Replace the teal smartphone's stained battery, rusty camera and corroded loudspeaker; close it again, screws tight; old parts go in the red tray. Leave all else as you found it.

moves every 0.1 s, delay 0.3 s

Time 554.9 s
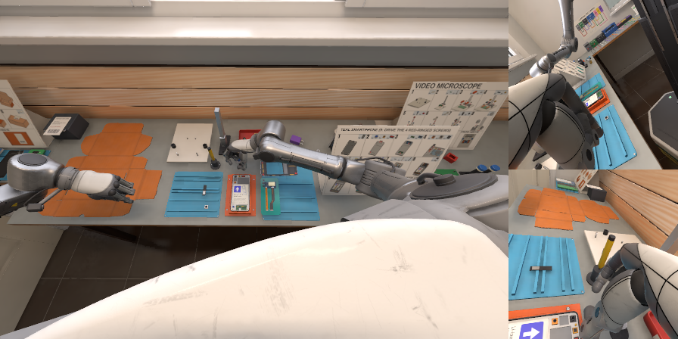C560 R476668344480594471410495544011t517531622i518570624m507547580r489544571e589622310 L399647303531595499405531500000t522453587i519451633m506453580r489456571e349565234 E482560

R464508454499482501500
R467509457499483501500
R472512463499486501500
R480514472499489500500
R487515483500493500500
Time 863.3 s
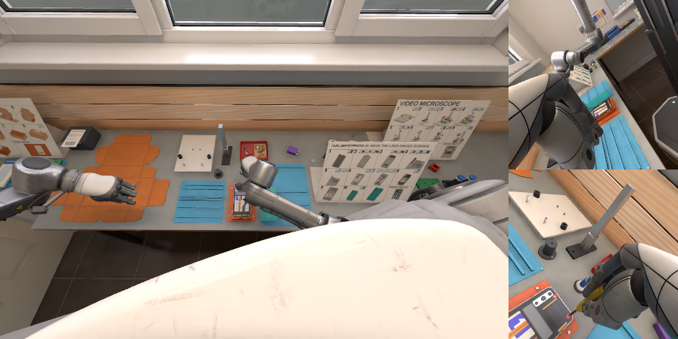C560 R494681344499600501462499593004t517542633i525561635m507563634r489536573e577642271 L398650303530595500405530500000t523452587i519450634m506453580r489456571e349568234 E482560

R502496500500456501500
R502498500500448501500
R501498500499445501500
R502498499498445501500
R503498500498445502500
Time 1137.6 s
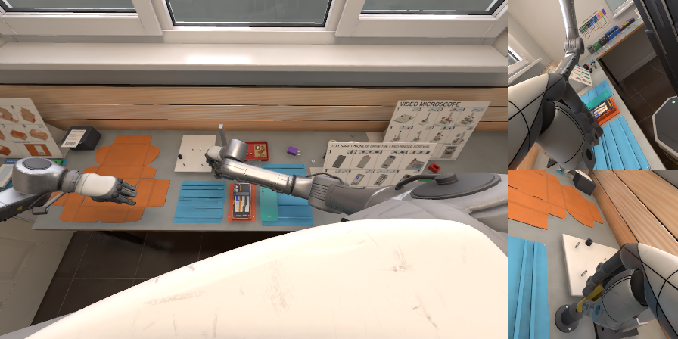C560 R456689361493600503417492556006t517541633i526563635m507563635r489536573e557633303 L398651303530595500405530500000t523452587i519450634m506453580r489456571e350568233 E482560

Rt500497500i500502500m500503500
Rt499492501i500507500m500507500r500502500
Rt498488501i500510500m500511500r500504500
Rt498486501i500512500m500511500r500506499
Rt498489500i500509500m500509500
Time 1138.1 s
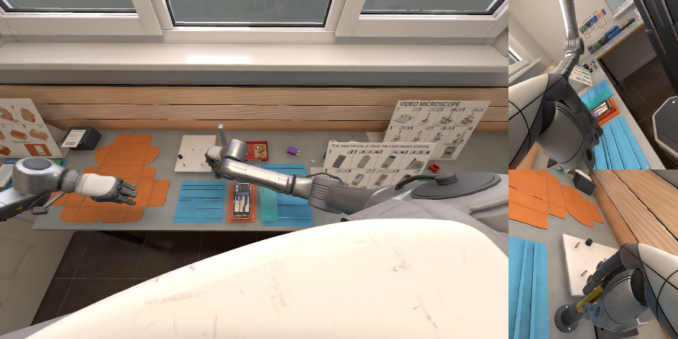C560 R456689361493600503417492556014t516537633i526567635m507568635r489536573e557633303 L398651303530595500405530500000t523452587i519450634m506453580r489456571e350568233 E482560

Rt499493500r500503499
hold
Rr500501500
hold
hold
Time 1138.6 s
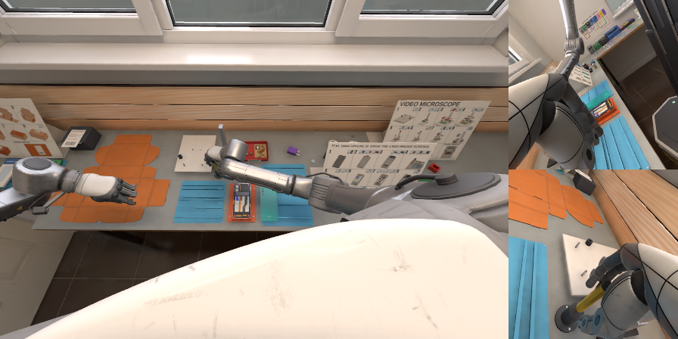C560 R456689361493600503417492556041t514522634i526580635m507580635r489542571e557633303 L398651303530595500405530500000t523452587i519450634m506453580r489456571e350568233 E482560

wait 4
R501495500t500502500i500497500m500497500
R501490500t500508499i499497500r500500499
R502482500t500501500i499500500m500499500r500501500
R503475499t500503500i500498500m500498500
R508471500500500499500t500498500i501500500m500500501
R514472502t500499500i500499500
R526478504499500498500r500499500
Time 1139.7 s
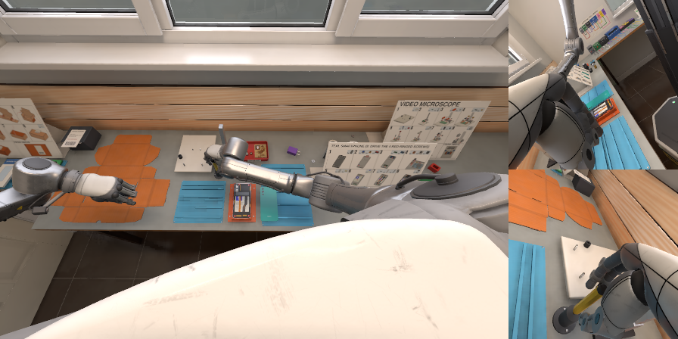C560 R456685361493600504417492556035t515526633i525578635m507578635r489543571e558633304 L398651303530595500405530500000t523452587i519450634m506453580r489456571e350568233 E482560

R535487506498499497500
R541500507498499496500m500500499
R542511507498500496500
R538523506498500497500
R531531504
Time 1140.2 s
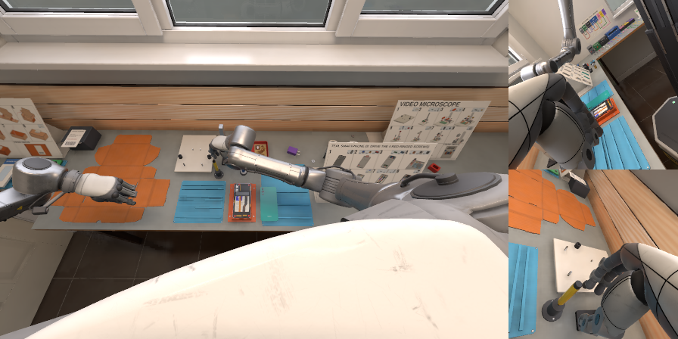C560 R466673363496600503417495556037t514524634i525577635m507578636r489543572e568630308 L399651303530595500405530500000t523452587i519450634m506453580r489456571e350568233 E482560

R523533503
R517530502
R512522501
R509514501
R505506500
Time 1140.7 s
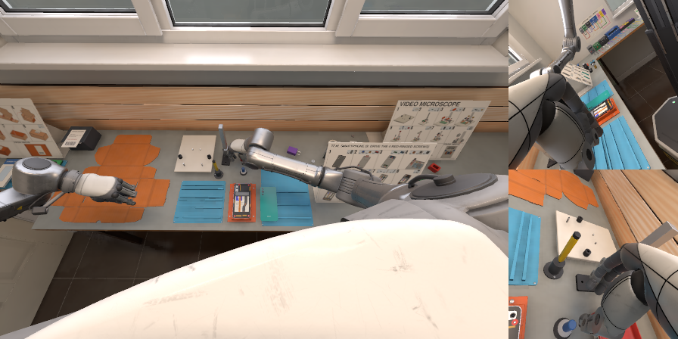C560 R483686366500600500417500555037t514524634i525577635m507578635r489543571e578629305 L398651303530595500405530500000t523452587i519450634m506453580r489456571e349568233 E482560

hold
hold
hold
R501500499
R501501499
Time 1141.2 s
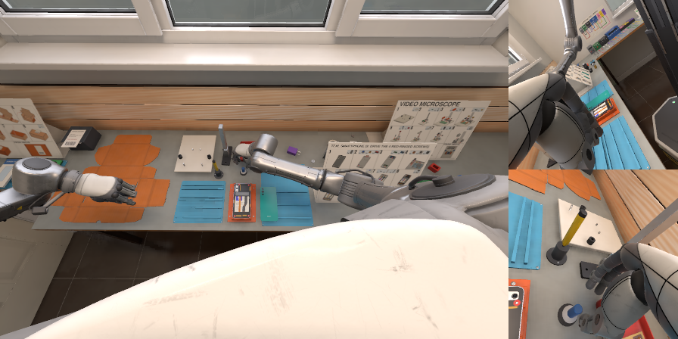C560 R486692367500600500417500555037t514524634i525577635m507578635r489543571e579630304 L398651303530595500405530500000t523452587i519450634m506453580r489456571e349568233 E482560

R501503499
R501506499
R501510499
R501514499
R501516498500500499500
R501515498
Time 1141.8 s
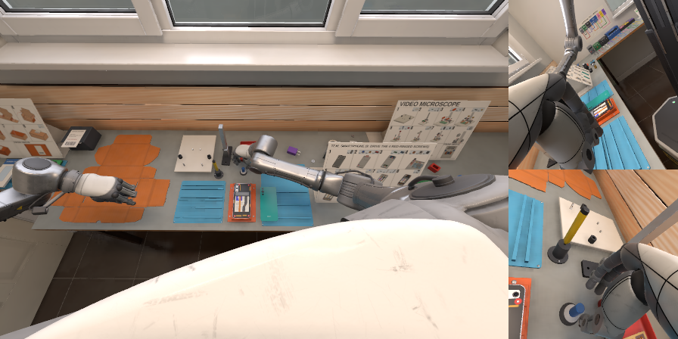C560 R486695367500600500417500555037t514524634i525577635m507578635r489543571e578630303 L398651303530595500405530500000t523452587i519450634m506453580r489456571e349568233 E482560

R501512499500500500500
R501509499
R501505499
R501502500
hold
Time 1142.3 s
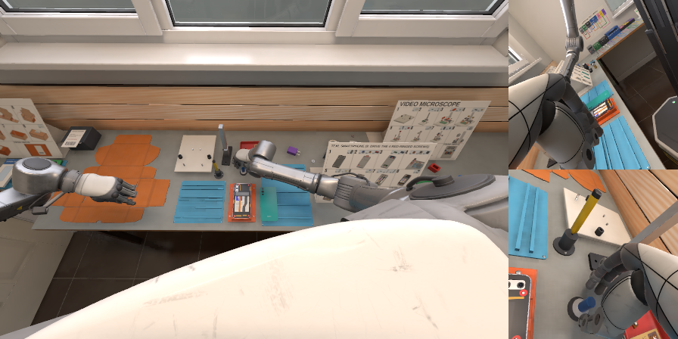C560 R486703366501600500417501555037t514524634i525577635m507578635r489543571e576632302 L398651303530595500405530500000t523452587i519450634m506453580r489456571e349568233 E482560

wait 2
R501499499t500502500i500497500m500497500
Rt501503500i500496500m500496500
Ri500496500m500496500
Rt500503500i500496500m500496500
Rt500503500i500496500m500496500
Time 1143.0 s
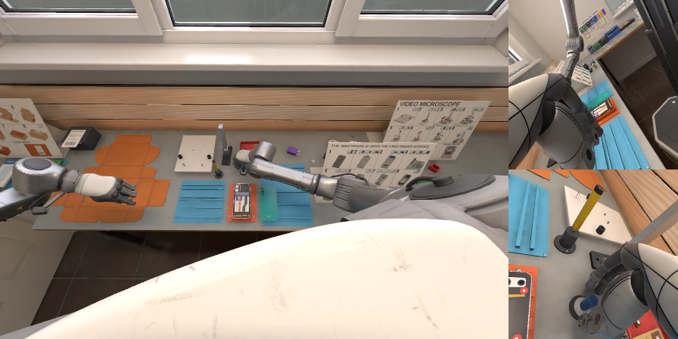C560 R486704366501600500417500555035t514525634i525576635m507576635r489543571e575632302 L398651303530595500405530500000t523452587i519450634m506453580r489456571e349568233 E482560

Ri500496500m500496500
Rt500503500i500496500m500496500
Ri500496500m500496500
Rt500503500i500496500m500496500
Rt500503500i500496500m500496500
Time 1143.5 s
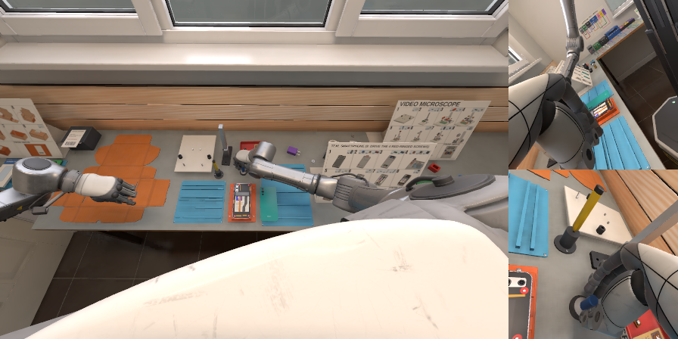C560 R486704366501600500417500555024t515529634i525569635m507570635r489543571e575632302 L398651303530595500405530500000t523452587i519450634m506453580r489456571e349568233 E482560

Rt500503500i500496500m500496500
Rt500503500i500495500m500496500
Rt500503500m500496500
Rt501503500
Rt500503499i500498499
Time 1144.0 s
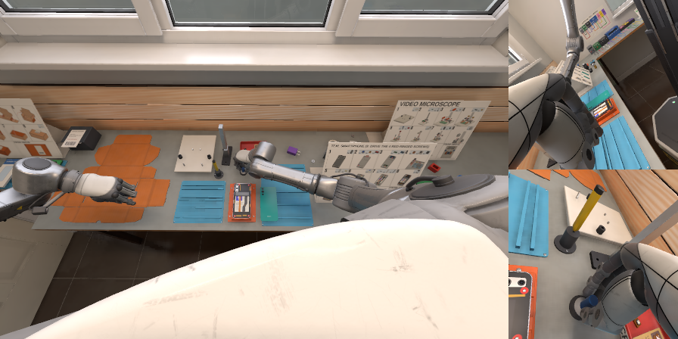C560 R486704366501600500417500555012t516534634i525562635m507563635r489543571e575632302 L398651303530595500405530500000t523452587i519450634m506453580r489456571e349568233 E482560

Rt501514496i499493497m499494497r500501498
Rt502523491i498489495m499489494r500500497
Rt502526490i497488495m499488493r500500497
Rt502521492i497489496m500489495r500500497
Rt501515495i498491497m500492496r500500497
Rt501515495r500500497
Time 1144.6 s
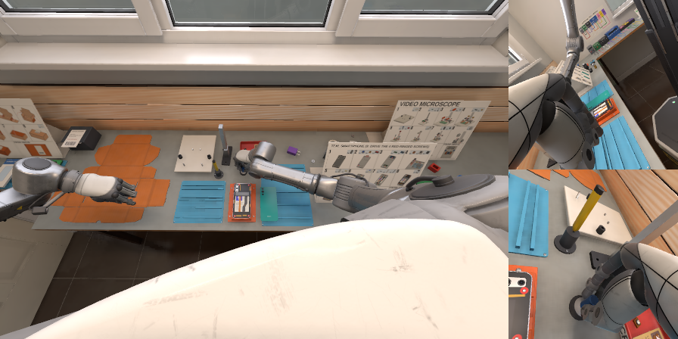C560 R486704366501600500417500555006t517538633i526559634m506560635r489543569e575632302 L398651303530595500405530500000t523452587i519450634m506453580r489456571e349568233 E482560

Rt500515495r500500497
Rt500515495r500501497
Rt500516495r500501497
Rt500516495r500501497
Rt503515495r499498503
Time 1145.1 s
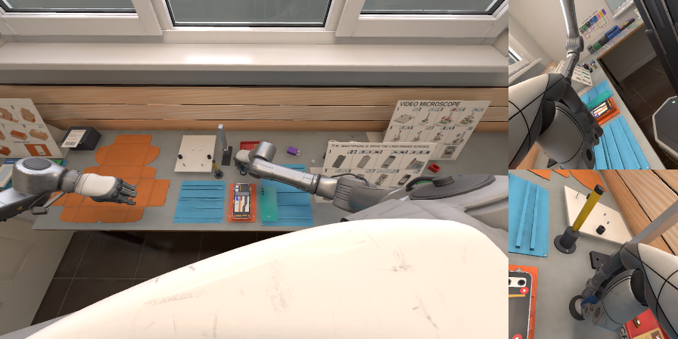C560 R486704366501600500417500555005t517538633i525559635m507560634r489543565e575632302 L398651303530595500405530500000t523452587i519450634m506453580r489456571e349568233 E482560

Rr499498503
hold
Rr500498502
hold
Rr500498502
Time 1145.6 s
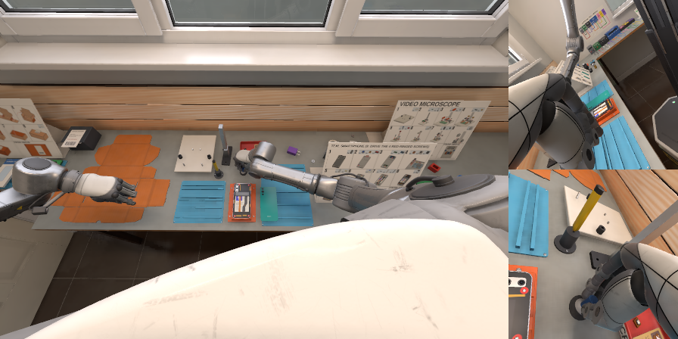C560 R486704366501600500417500555004t517538633i525559635m507560634r489542565e575632302 L398651303530595500405530500000t523452587i519450634m506453580r489456571e349568233 E482560

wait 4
R501496499
R501493499
R501488499
R502484499
R506481494500497500500
R512481489499494501500e522489507
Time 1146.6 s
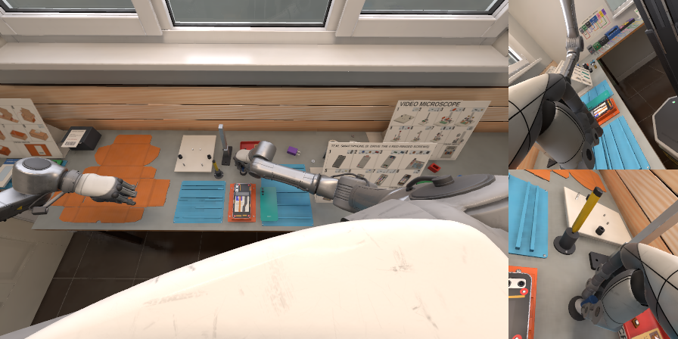C560 R486702366501600500417500555004t517538633i525559635m507560634r489540567e576632302 L398651303530595500405530500000t523452587i519450634m506453580r489456571e349568233 E482560

R520483481499490501500e533485506
R527485474499487502500e541481504
R534488466499483502500
R538490462499481502500
R539491461498480502500
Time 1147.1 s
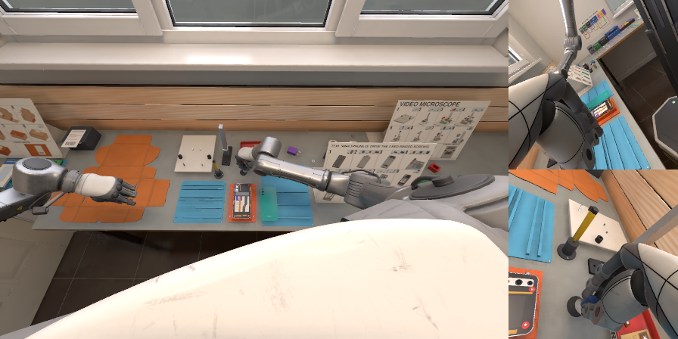C560 R492693360500600500411500546004t517538633i525559635m507559634r489540567e590626303 L398651303530595500405530500000t523452587i519450634m506453580r489456571e350568233 E482560

R538492462498480502500
R535497466498482502500
R529502471498485501500
R521507479498489501500
R514510486498493501500
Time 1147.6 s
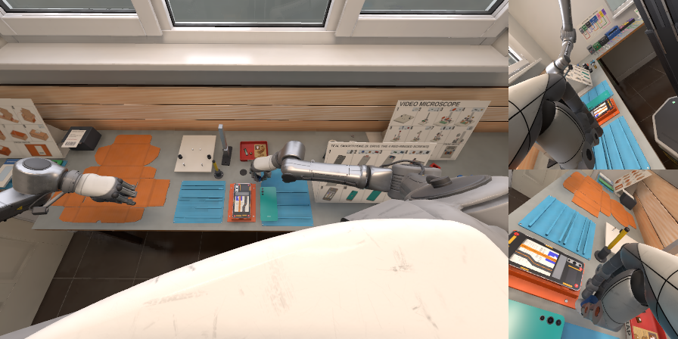C560 R508688344497600499402497518004t517538633i525559635m507559634r489540567e610613304 L398651303530595500405530500000t523452587i519450634m506453580r489456571e349569233 E482560

R508511493499496500500
R503508497
R500504498
R500501499
hold
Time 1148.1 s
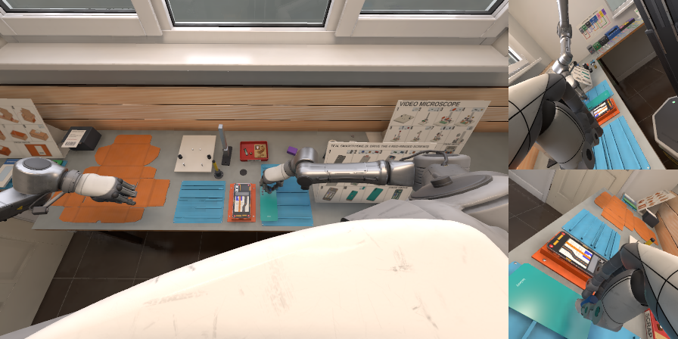C560 R518692334496600497400496500004t517538633i525559635m507559634r489540567e617605305 L398651303530595500405530500000t523452587i519450634m506453580r489456571e349569233 E482560

hold
R501502499
R501505499
R501509499
R501512499
R501514499501500499500
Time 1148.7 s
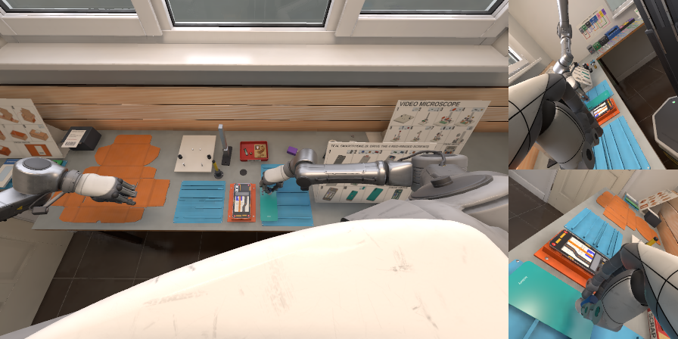C560 R518694334496600497400496500004t517538633i525559635m507559634r489540567e616606305 L398651303530595500405530500000t523452587i519450634m506453580r489456571e349569233 E482560

R501512499
R501508499
R501504499
hold
hold
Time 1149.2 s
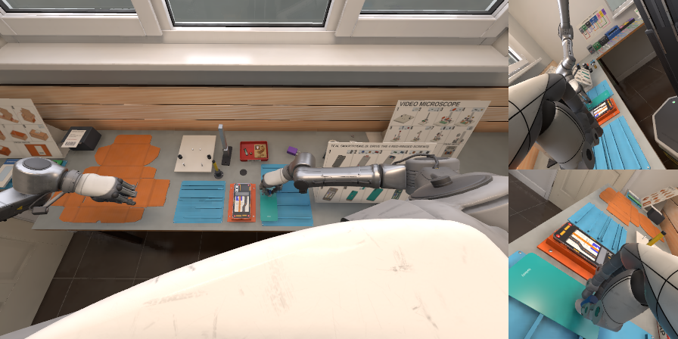C560 R518700334497600497400497500004t517538633i525559635m507559634r489540567e614608305 L398651303530595500405530500000t523452587i519450634m506453580r489456571e349569233 E482560

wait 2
R501500499
R501501499
hold
R500500500
R500501500
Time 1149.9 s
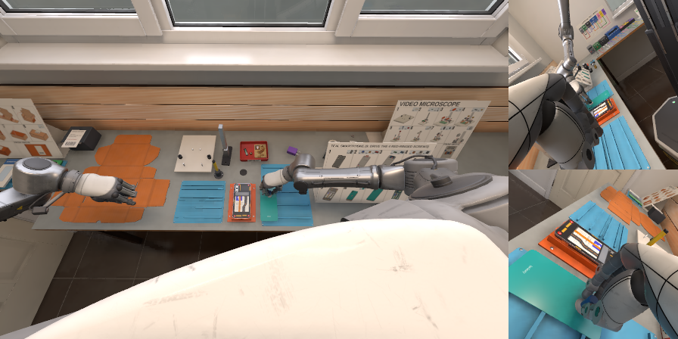C560 R518701334497600497400497500004t517538633i525559635m507559634r489540567e614609304 L398651303530595500405530500000t523452587i519450634m506453580r489456571e349569233 E482560

hold
hold
R501499499
R501497499
R501493499
R501488499
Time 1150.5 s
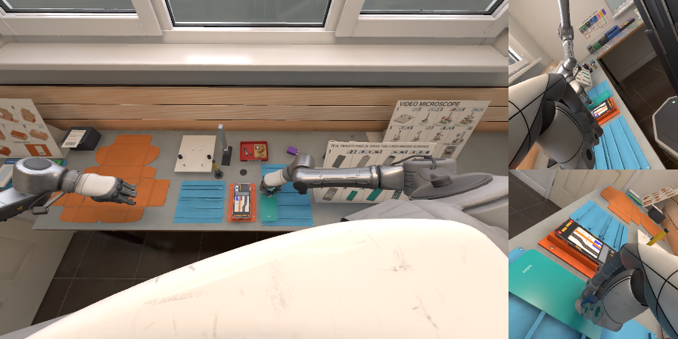C560 R518702334497600498400497500004t517539633i525559635m507559634r489540567e614609305 L398651303530595500405530500000t523452587i519450634m506453580r489456571e349569233 E482560

R501485499
R500485499
R500488499
R501492499
R501495500
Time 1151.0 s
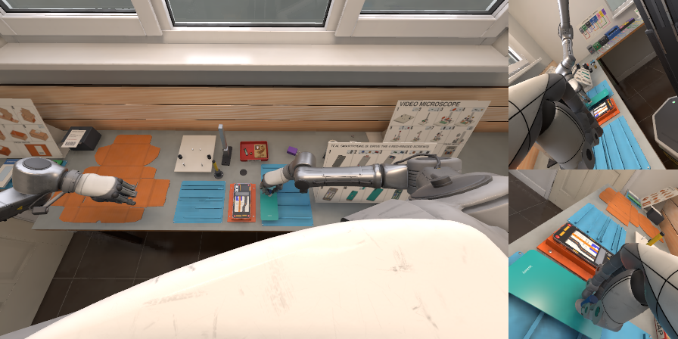C560 R519697334497600498400497500004t517539633i525559635m507559634r489540567e616607305 L398651303530595500405530500000t523452587i519450634m506453580r489456571e349569233 E482560

hold
hold
hold
R499498499 L505501499
R498497499 L509504500
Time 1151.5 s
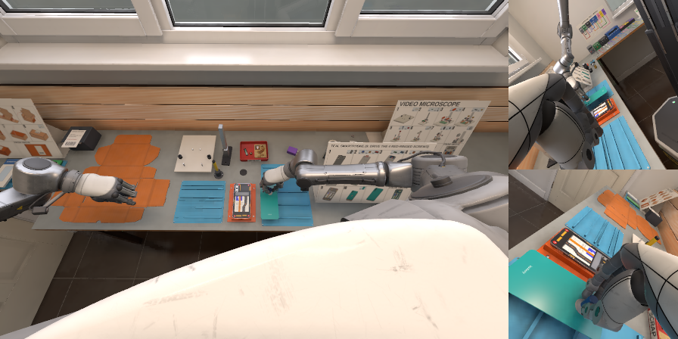C560 R518694334497600498400497500004t517539633i525559635m507559634r489540567e617606305 L398651303530595500405530500000t523452587i519450634m506453580r489456571e349569233 E482560

R493496500 L516509501
R487495500 L522513502
R479494501499500500500 L530519503
R472493501 L537523503
R465494501 L543527504
R460494502500500501500 L547528505
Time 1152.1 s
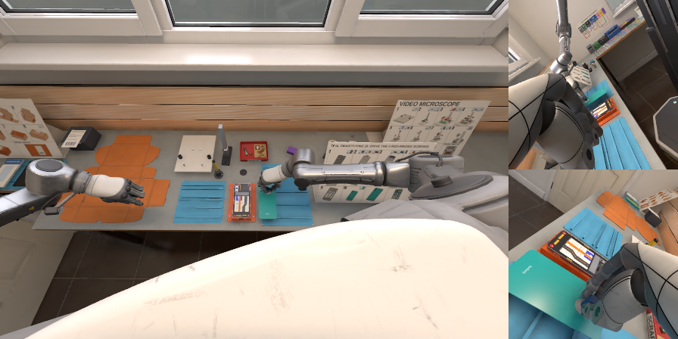C560 R514692334497600497400497500004t517539633i525559635m507559634r489540567e613608306 L405655304530595500405530500000t523452587i519450634m506453580r489456571e351574236 E482560

R462497501 L548530504
R466500501 L549530504
R473503501500501500500 L549530504501500499500
R480504501 L548530504
R488505500 L545528504
